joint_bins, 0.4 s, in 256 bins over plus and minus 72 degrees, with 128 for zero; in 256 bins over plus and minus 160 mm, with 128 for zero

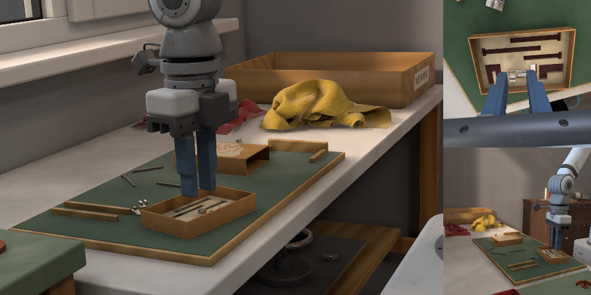R joints -8 9 133 0 38 21, 416 48 61, 0 0 -100, -24 -97 0, 22. Torso joints 392. Camera -14 791 321, 46 -86 -25, -89 -46 -6

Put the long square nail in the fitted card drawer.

145 137 112 128 135 101 50 128
